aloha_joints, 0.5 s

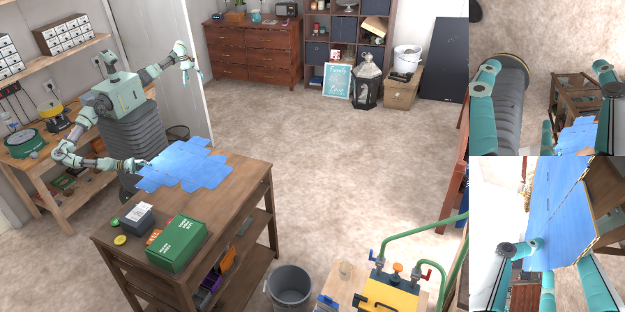R joints 0 72 -27 115 -165 -3 61, 496 -307 839, 80 56 -22, -31 6 -95, 7, tips 0 -13 146, 9 6 146, -8 8 145. L joints 129 84 -92 129 -123 138 29, 316 403 1036, 18 0 -98, 82 56 15, 142, tips 0 82 147, 71 -41 147, -71 -41 147. Torso joints 275. Base. Camera 1910 -1314 2053, -49 63 -60, 84 53 -13
[2.244, 1.469, -1.613, 2.245, -2.154, 2.406, 0.504, 1.00, 0.000, 0.082, 0.147, 0.071, -0.041, 0.147, -0.071, -0.041, 0.147, 0.009, 1.260, -0.463, 2.006, -2.880, -0.050, 1.066, 0.05, 0.000, -0.013, 0.146, 0.009, 0.006, 0.146, -0.008, 0.008, 0.145, 0.275, 0.000, 0.000, 0.000]

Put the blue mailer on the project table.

[2.244, 1.469, -1.613, 2.246, -2.154, 2.406, 0.504, 1.00, 0.000, 0.082, 0.147, 0.071, -0.041, 0.147, -0.071, -0.041, 0.147, -0.028, 1.244, -0.440, 2.004, -2.881, -0.058, 1.048, 0.69, 0.000, -0.062, 0.146, 0.052, 0.030, 0.146, -0.052, 0.030, 0.146, 0.275, 0.000, 0.000, 0.000]
